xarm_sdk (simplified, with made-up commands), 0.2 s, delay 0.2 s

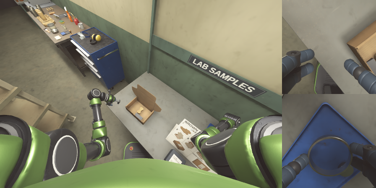R 236 -663 79, 0 -5 -100, 100 -1 0, 58, tips 0 -37 145, 12 37 146, -12 39 146. L 491 242 187, 15 -8 -99, 7 -99 9, 44, tips 0 31 146, 12 -30 146, -12 -30 147. Base. Head 0 58. Camera 102 -4 974, 53 0 -85, 0 -100 0
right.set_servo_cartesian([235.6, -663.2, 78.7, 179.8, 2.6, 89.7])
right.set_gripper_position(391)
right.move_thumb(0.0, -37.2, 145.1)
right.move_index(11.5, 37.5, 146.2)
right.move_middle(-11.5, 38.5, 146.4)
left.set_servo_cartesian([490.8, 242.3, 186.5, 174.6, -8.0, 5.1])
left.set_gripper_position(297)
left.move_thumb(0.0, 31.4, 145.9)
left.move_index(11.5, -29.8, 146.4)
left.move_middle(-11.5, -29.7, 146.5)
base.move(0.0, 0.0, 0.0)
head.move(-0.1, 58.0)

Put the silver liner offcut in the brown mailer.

right.set_servo_cartesian([250.4, -649.2, 194.0, 180.0, 16.3, 104.9])
right.set_gripper_position(292)
right.move_thumb(0.0, -21.4, 142.2)
right.move_index(11.5, 23.7, 144.3)
right.move_middle(-11.5, 24.9, 144.5)
left.set_servo_cartesian([490.3, 243.9, 186.3, 174.5, -8.0, 5.1])
left.move_index(11.5, -29.3, 146.7)
left.move_middle(-11.5, -29.8, 146.5)
base.move(-0.1, 0.0, 0.0)
